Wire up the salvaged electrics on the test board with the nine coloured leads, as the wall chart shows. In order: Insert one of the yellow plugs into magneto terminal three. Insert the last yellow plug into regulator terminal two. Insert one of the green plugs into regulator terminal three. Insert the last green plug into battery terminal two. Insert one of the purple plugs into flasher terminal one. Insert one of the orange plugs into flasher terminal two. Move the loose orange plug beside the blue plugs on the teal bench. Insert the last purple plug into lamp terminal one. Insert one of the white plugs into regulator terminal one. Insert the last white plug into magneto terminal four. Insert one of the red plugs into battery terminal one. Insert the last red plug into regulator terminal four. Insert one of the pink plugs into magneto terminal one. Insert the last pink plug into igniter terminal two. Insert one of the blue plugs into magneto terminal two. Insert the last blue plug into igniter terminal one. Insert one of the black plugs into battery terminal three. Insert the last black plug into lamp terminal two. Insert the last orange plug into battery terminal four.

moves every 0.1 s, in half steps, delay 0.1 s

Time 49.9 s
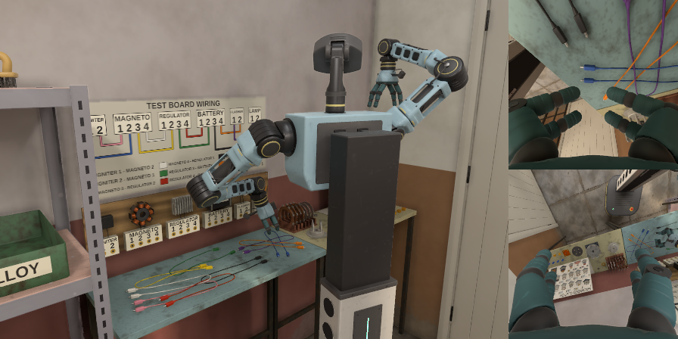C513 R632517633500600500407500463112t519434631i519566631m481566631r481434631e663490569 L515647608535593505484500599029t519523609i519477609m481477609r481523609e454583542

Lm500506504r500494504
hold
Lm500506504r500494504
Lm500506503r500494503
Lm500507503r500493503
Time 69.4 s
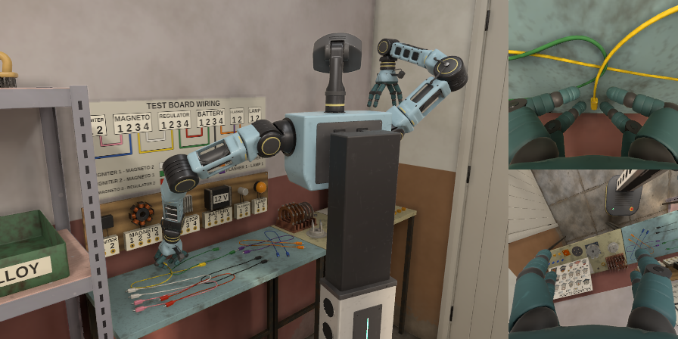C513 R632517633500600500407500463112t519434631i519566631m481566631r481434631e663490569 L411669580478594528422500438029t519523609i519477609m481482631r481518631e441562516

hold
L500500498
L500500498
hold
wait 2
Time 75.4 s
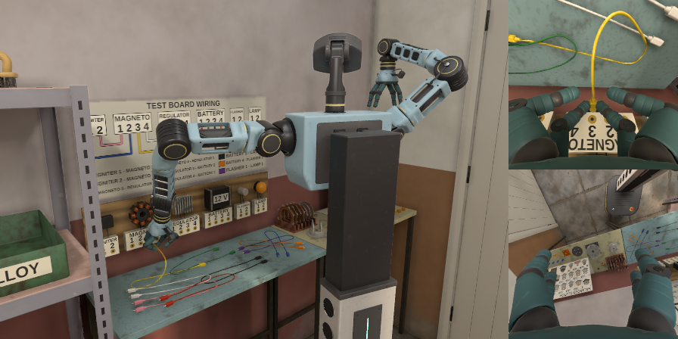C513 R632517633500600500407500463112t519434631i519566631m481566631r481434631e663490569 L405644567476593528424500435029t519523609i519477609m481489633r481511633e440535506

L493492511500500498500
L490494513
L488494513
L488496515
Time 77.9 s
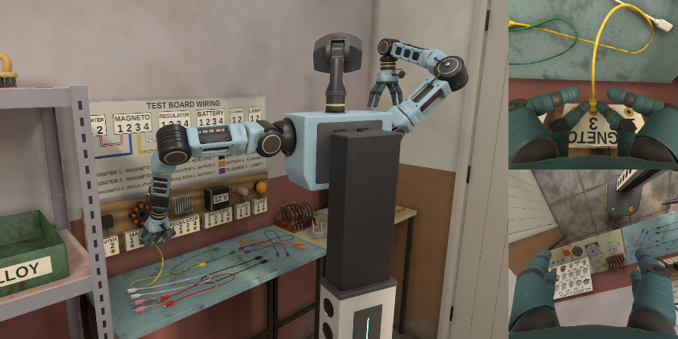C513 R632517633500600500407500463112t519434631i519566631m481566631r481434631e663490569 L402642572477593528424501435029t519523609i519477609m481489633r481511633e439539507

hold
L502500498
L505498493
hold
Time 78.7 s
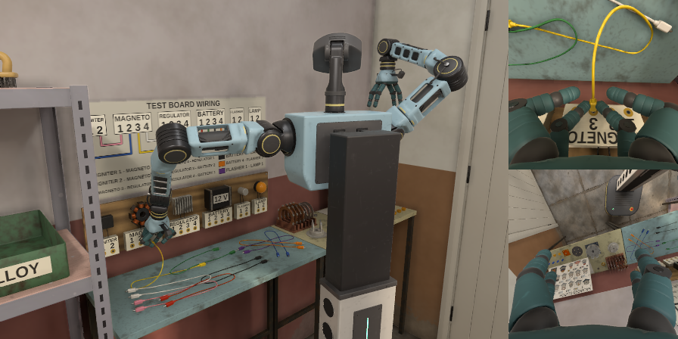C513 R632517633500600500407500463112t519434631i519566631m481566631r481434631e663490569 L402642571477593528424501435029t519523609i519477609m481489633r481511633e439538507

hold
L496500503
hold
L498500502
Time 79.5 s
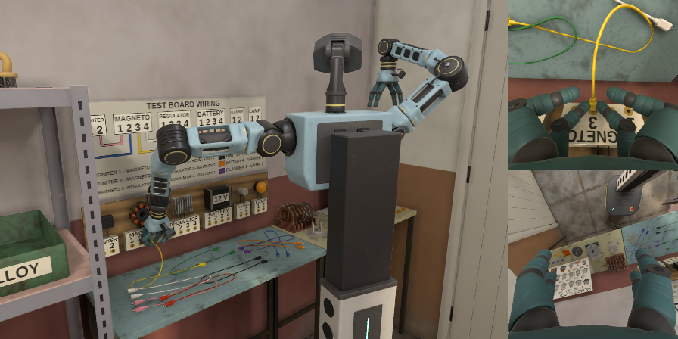C513 R632517633500600500407500463112t519434631i519566631m481566631r481434631e663490569 L401642572477593528424501435029t519523609i519477609m481489633r481511633e439539507

L507500493
hold
L502500500
L498500504
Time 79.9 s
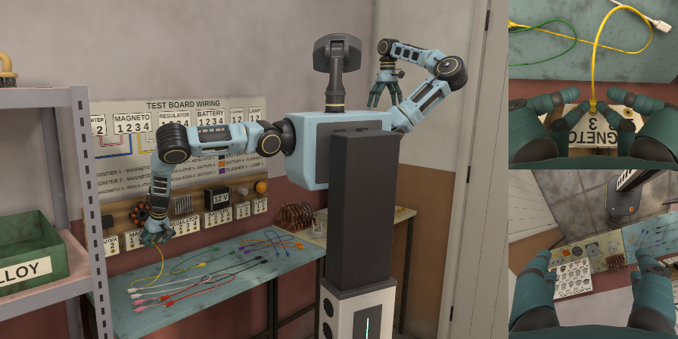C513 R632517633500600500407500463112t519434631i519566631m481566631r481434631e663490569 L402642571477593528424501435029t519523609i519477609m481489633r481511633e439538507

L497500506
L497500506
L497500506
hold
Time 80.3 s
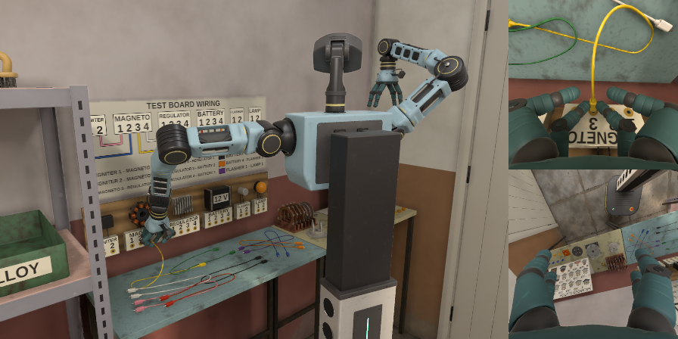C513 R632517633500600500407500463112t519434631i519566631m481566631r481434631e663490569 L402643572477593528424501435029t519523609i519477609m481489633r481511633e439539507

hold
hold
hold
L502500496
L507498491
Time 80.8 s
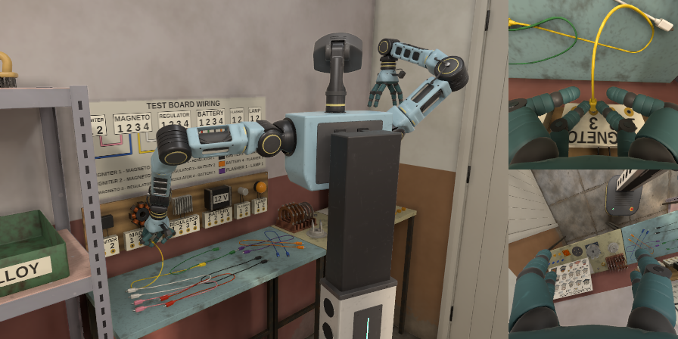C513 R632517633500600500407500463112t519434631i519566631m481566631r481434631e663490569 L402642572477593528424501435029t519523609i519477609m481489633r481511633e439539507

L512498485500500498500
L517498480
L519498478
L519498478
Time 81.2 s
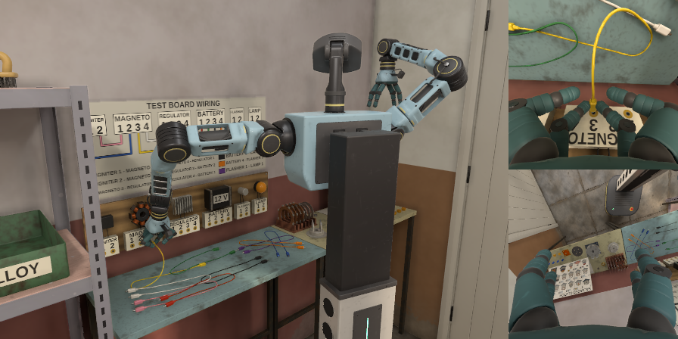C513 R632517633500600500407500463112t519434631i519566631m481566631r481434631e663490569 L403642570478593528424501435029t519523609i519477609m481489633r481511633e439536506

L516500482
L512500485
hold
hold
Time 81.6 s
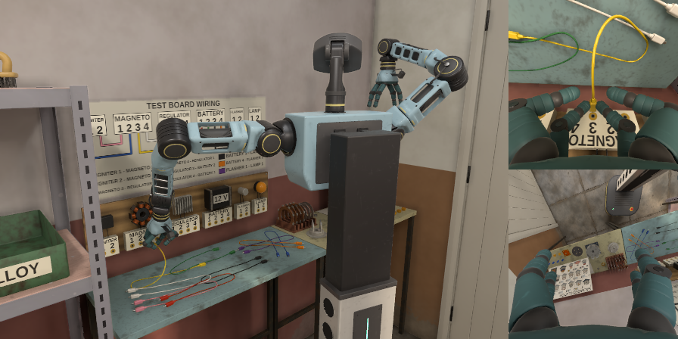C513 R632517633500600500407500463112t519434631i519566631m481566631r481434631e663490569 L405643567478593528424502435029t519523609i519477609m481489633r481511633e440534506

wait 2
L500498500
L498498502500502502500
L493498505
L491498509
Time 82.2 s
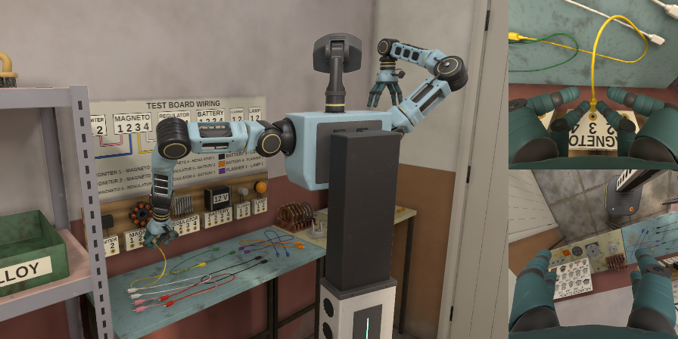C513 R632517633500600500407500463112t519434631i519566631m481566631r481434631e663490569 L405643567478593528424501435029t519523609i519477609m481489633r481511633e440534506

L489498511502502502500
L488498513
L488498513500502502500
L490498513
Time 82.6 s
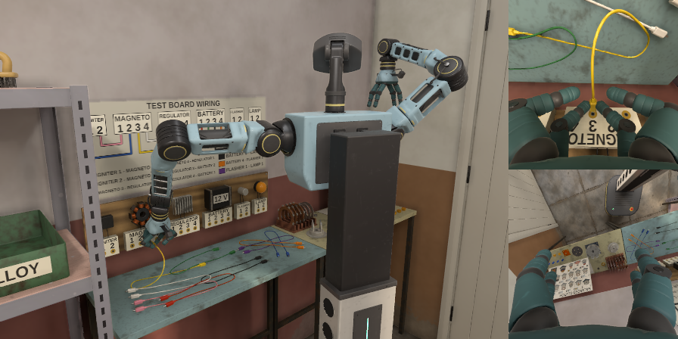C513 R632517633500600500407500463112t519434631i519566631m481566631r481434631e663490569 L403642569477593529423501436029t519523609i519477609m481489633r481511633e439536506

L491500511500500502500
L493500509
L493500507
L495498505
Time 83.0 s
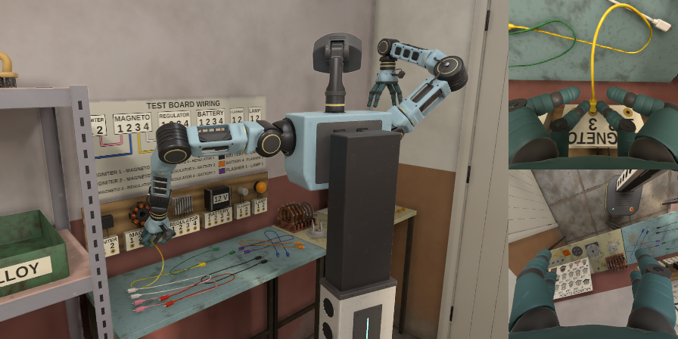C513 R632517633500600500407500463112t519434631i519566631m481566631r481434631e663490569 L401643571477593528423500436029t519523609i519477609m481489633r481511633e439538507

L498498504
hold
hold
hold
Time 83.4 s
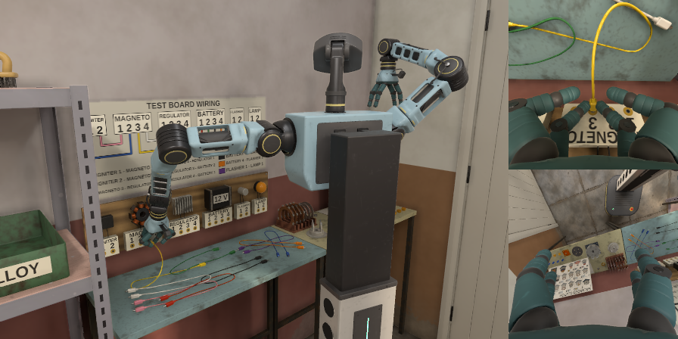C513 R632517633500600500407500463112t519434631i519566631m481566631r481434631e663490569 L401642571476593528423500436029t519523609i519477609m481489633r481511633e439539507

L495500505
L493502509
L490502513
L488502517
L486504516
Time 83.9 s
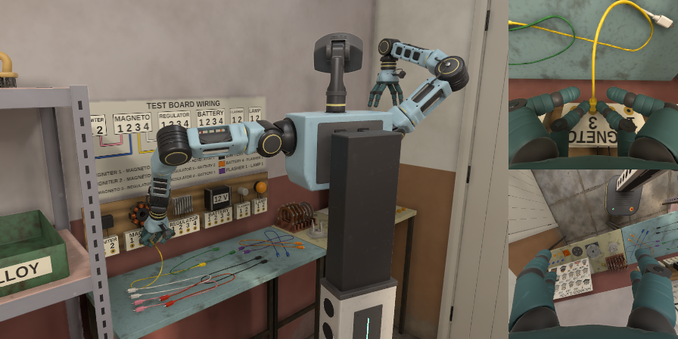C513 R632517632500600500407500463112t519434631i519566631m481566631r481434631e663490569 L400642573476593529423500436029t519523609i519477609m481489633r481511633e439540507

L486506514
L491502511
L495500507
hold
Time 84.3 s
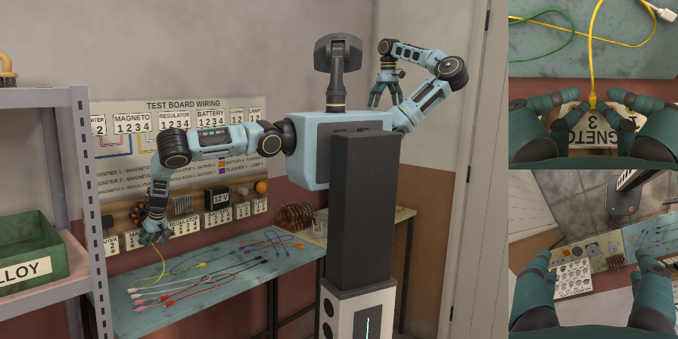C513 R632517633500600500407500463112t519434631i519566631m481566631r481434631e663490569 L399643574476593528423500436029t519523609i519477609m481489633r481511633e439542508

hold
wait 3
Lm500490500r500510500
hold
Lm500491499r500509499
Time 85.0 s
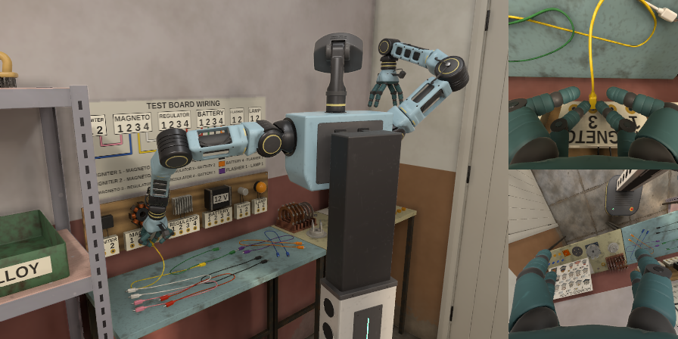C513 R632517632500600500407500463112t519434631i519566631m481566631r481434631e663490569 L399643574476593528423500436029t519523609i519477609m481488633r481512633e439542508

L500500500m500494499r500506499
Lm500500499r500501499
Lr500499499
Lm500502499r500498499
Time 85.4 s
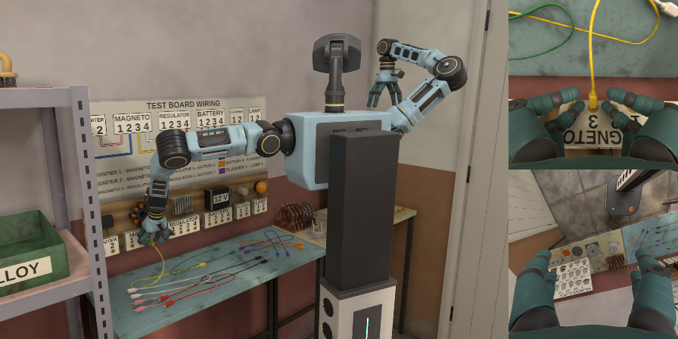C513 R631517633500600500407500463112t519434631i519566631m481566631r481434631e663490569 L399643575476593528423500436029t519523609i519477609m481480632r481520632e439542508

hold
hold
L504500497r500499500
L507502491
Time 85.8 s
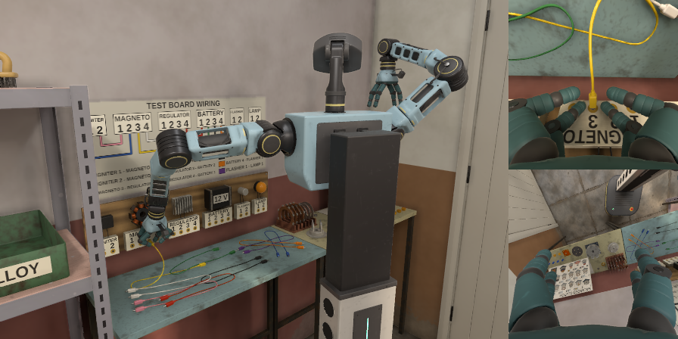C513 R632517633500600500407500463112t519434631i519566631m481566631r481434631e663490569 L399643575476593528423500436029t519523609i519477609m481481631r481519631e439542508

L514506486498502500500
L519508480498502498500
L521510476
L521510476498502498500
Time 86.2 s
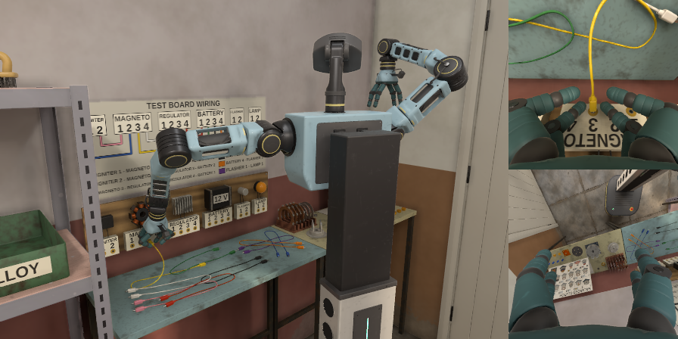C513 R632517633500600500407500463112t519434631i519566631m481566631r481434631e663490569 L401644573477593528423500436029t519523609i519477609m481482631r481518631e439541507

L516508482
L514506488
hold
L505502495
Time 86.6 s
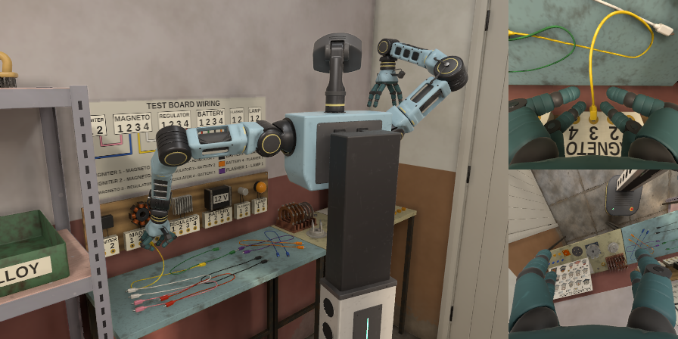C513 R632517633500600500407500463112t519434631i519566631m481566631r481434631e663490569 L403646570478594528422500437029t519523609i519477609m481482631r481518631e439540507

L502500496
hold
hold
Lm500508500r500493500
Lm500518493r500482493
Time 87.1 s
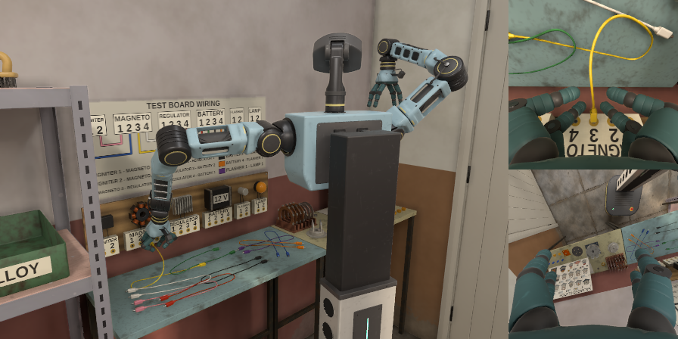C513 R632517633500600500407500463112t519434631i519566631m481566631r481434631e663490569 L403646569478594527422500437029t519523609i519477609m481482631r481518631e439539507

Lm500518493r500482493
Lm500518492r500482492
Lm500517491r500483491
hold
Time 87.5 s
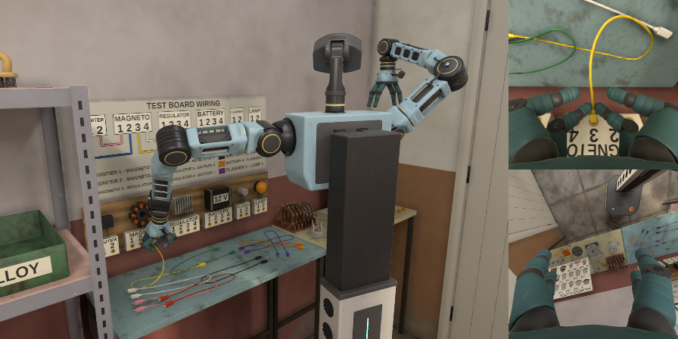C513 R632517633500600500407500463112t519434631i519566631m481566631r481434631e663490569 L403646569478594527422500437029t519523609i519477609m481492628r481508628e439539507

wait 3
L502492500500498500500
L500488500
L498488504
L495492507
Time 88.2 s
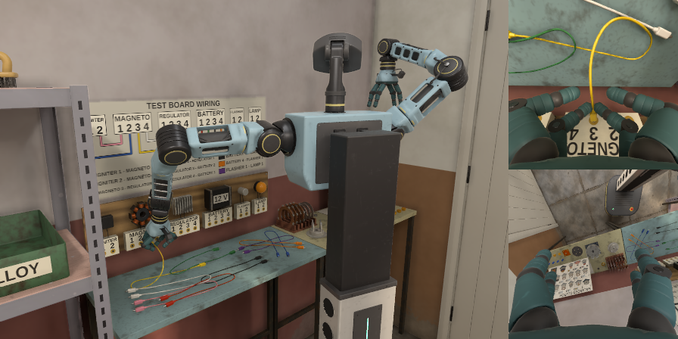C513 R632517633500600500407500463112t519434631i519566631m481566631r481434631e663490569 L403645569478594527423500436029t519523609i519477609m481492628r481508628e439539507

L493496511
L490498515
L488500517
L486500518
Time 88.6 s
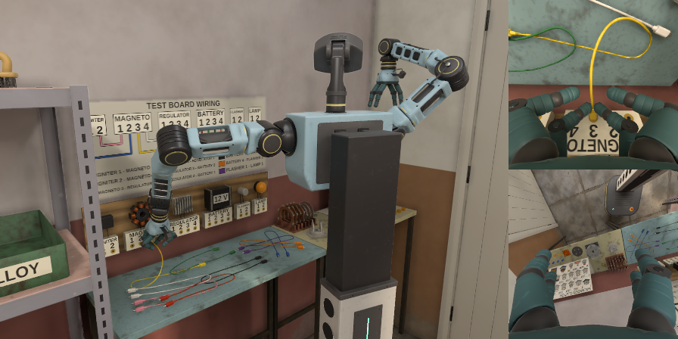C513 R632517632500600500407500463112t519434631i519566631m481566631r481434631e663490569 L403644570478594527423500436029t519523609i519477609m481492628r481508628e439540507

L486502518
L485500520
hold
L490496517
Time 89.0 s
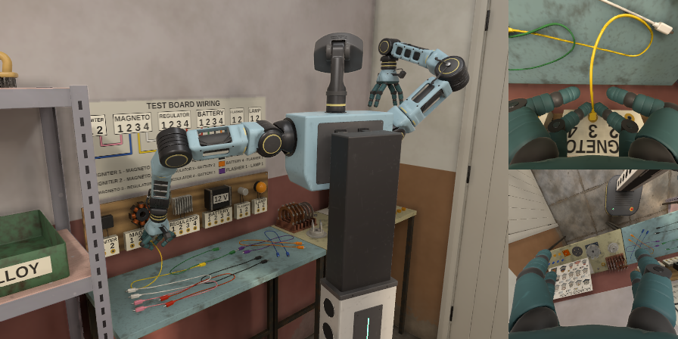C513 R632517632500600500407500463112t519434631i519566631m481566631r481434631e663490569 L402645571478594527423500436029t519523609i519477609m481492628r481508628e439542507

L493496511
L497496508
L499496504
L502496502
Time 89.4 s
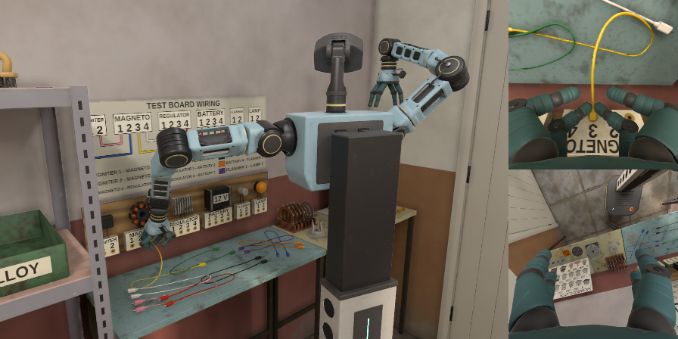C513 R632517632500600500407500463112t519434631i519566631m481566631r481434631e663490569 L402645571478594527423500436029t519523609i519477609m481492628r481508628e439541507

hold
hold
hold
L501496504
hold
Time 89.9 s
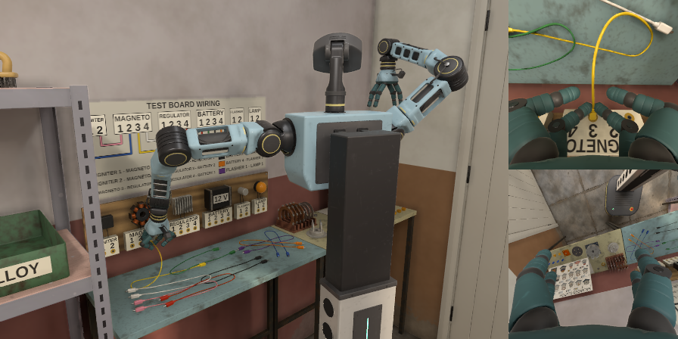C513 R632517633500600500407500463112t519434631i519566631m481566631r481434631e663490569 L402645571478594527423500436029t519523609i519477609m481492628r481508628e439540507

hold
Lm500499499r500501499
Lm500492498r500508498
hold
Lm500492498r500508498
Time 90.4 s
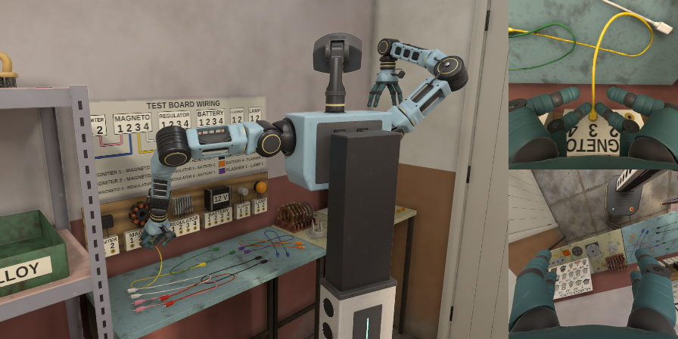C513 R632517633500600500407500463112t519434631i519566631m481566631r481434631e663490569 L402644571478594527423500436029t519523609i519477609m481488627r481512627e439540507

Lm500492500r500509499
L502500498m500496503r500504503
Lm500499503r500500503
Lm500502503r500497503
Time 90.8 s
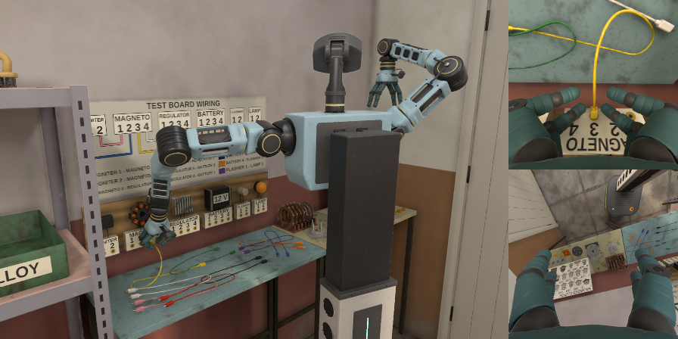C513 R632517633500600500407500463112t519434631i519566631m481566631r481434631e663490569 L402645571478594527423500436029t519523609i519477609m481481628r481520628e439540507

Lm500501502r500498502
Lr500500502
Lm500500501
Lr500500501
hold
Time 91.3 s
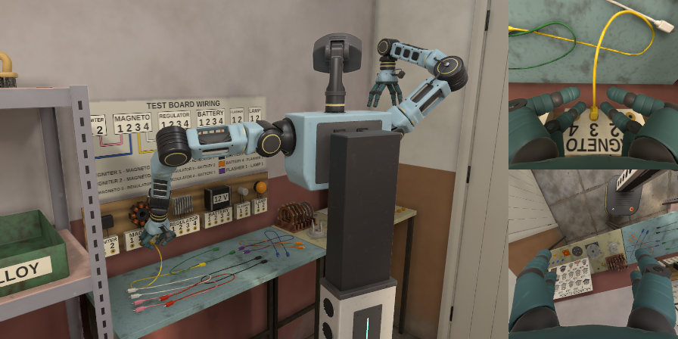C513 R632517633500600500407500463112t519434631i519566631m481566631r481434631e663490569 L402645571478594527423500436029t519523609i519477609m481482631r481518631e439540507

hold
L507488491
L516476484
L534458472500504500500
L552448468498512500500
L569454479498532498500
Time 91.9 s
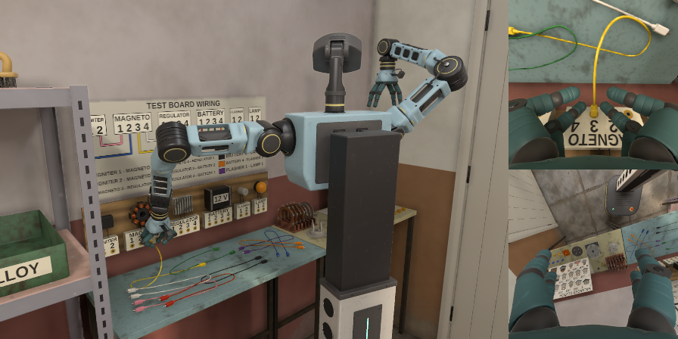C513 R631517633500600500407500463112t519434631i519566631m481566631r481434631e663490569 L405641569478594527422500437029t519523609i519477609m481482631r481518631e440532505

L579468496496550498500
L577484514495566495500
L570492523492576497500
L561498526492580497500
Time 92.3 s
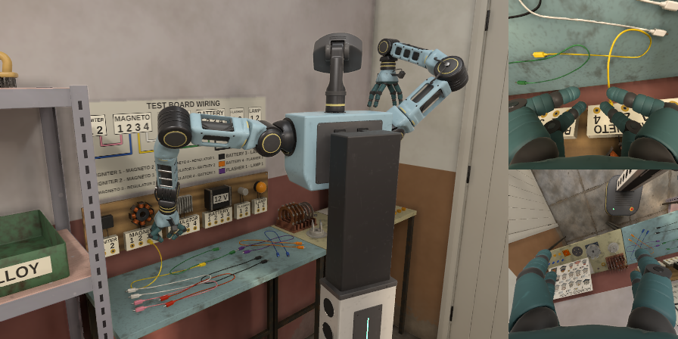C513 R632517633500600500407500463112t519434631i519566631m481566631r481434631e663490569 L415636568484594530411500455029t519523609i519477609m481482631r481518631e441526505

L555500525492580497500
L553502527492580499500
L551504527494582499500
L549508528494582501500
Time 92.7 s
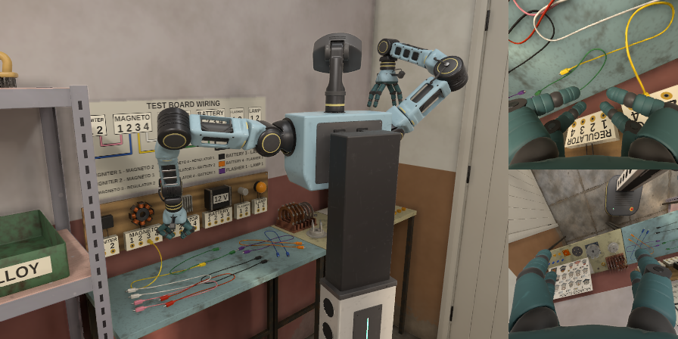C513 R632517633500600500407500463112t519434631i519566631m481566631r481434631e663490569 L425636572500596528400500502029t519523609i519477609m481482631r481518631e440529506

L547514530494582501500
L544524532494580503500
L542536532494580503500
L535552529494578503500
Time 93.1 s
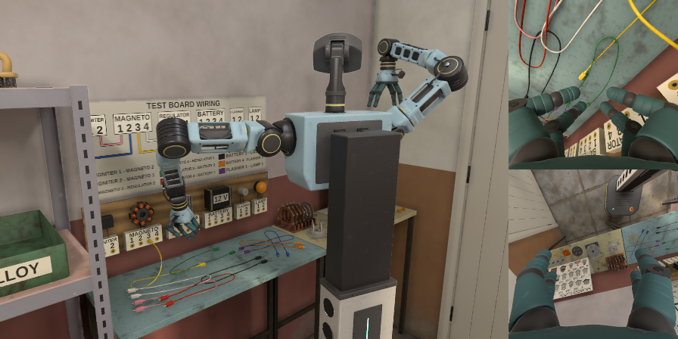C513 R632517633500600500407500463112t519434631i519566631m481566631r481434631e663490569 L432638577510597523408500540029t519523609i519477609m481482631r481518631e439536507

L529564526493576505500
L520574519495564505500
L512576514498552504500
L505566507499532504500
